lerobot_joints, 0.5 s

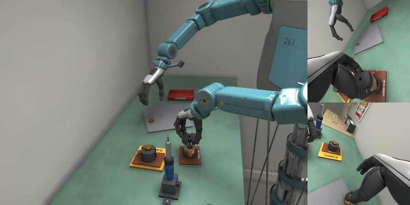R joints 51 72 -77 94 81 -22 3, 469 -369 131, 4 15 -99, 95 31 9, 67, tips 15 6 125, 21 88 126, 4 88 126. L joints 58 4 -86 71 59 -43 -3, 427 -118 86, 0 0 -100, -33 95 0, 49, tips 15 -11 124, 21 -75 125, 4 -75 125. Torso joints 459. Base. Camera 761 544 587, -27 -86 -44, -94 33 -7
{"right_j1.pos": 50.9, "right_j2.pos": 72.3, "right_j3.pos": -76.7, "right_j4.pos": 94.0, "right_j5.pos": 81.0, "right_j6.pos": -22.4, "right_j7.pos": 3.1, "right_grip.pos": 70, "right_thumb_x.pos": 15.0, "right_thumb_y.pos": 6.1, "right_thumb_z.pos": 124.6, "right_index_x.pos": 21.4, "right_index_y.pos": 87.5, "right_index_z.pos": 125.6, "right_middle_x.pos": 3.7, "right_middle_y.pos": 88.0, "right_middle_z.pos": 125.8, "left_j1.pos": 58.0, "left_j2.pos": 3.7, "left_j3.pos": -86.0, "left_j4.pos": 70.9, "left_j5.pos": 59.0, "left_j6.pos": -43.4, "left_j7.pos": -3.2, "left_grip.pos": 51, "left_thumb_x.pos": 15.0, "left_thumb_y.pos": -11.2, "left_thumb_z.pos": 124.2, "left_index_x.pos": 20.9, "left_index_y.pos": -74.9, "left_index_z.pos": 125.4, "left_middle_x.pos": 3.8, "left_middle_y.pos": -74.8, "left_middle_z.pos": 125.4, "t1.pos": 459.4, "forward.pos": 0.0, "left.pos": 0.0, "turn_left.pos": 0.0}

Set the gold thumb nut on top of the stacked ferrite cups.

{"right_j1.pos": 47.6, "right_j2.pos": 62.3, "right_j3.pos": -73.3, "right_j4.pos": 73.9, "right_j5.pos": 104.5, "right_j6.pos": -30.4, "right_j7.pos": -43.5, "right_grip.pos": 69, "right_thumb_x.pos": 15.1, "right_thumb_y.pos": 5.5, "right_thumb_z.pos": 124.5, "right_index_x.pos": 21.0, "right_index_y.pos": 88.0, "right_index_z.pos": 125.6, "right_middle_x.pos": 3.8, "right_middle_y.pos": 88.7, "right_middle_z.pos": 125.7, "left_j1.pos": 58.0, "left_j2.pos": 3.8, "left_j3.pos": -86.0, "left_j4.pos": 71.2, "left_j5.pos": 58.8, "left_j6.pos": -43.5, "left_j7.pos": -2.9, "left_grip.pos": 35, "left_thumb_x.pos": 16.3, "left_thumb_y.pos": -31.2, "left_thumb_z.pos": 121.4, "left_index_x.pos": 20.3, "left_index_y.pos": -61.6, "left_index_z.pos": 122.6, "left_middle_x.pos": 4.2, "left_middle_y.pos": -67.5, "left_middle_z.pos": 123.5, "t1.pos": 459.4, "forward.pos": -0.2, "left.pos": 0.0, "turn_left.pos": 0.0}
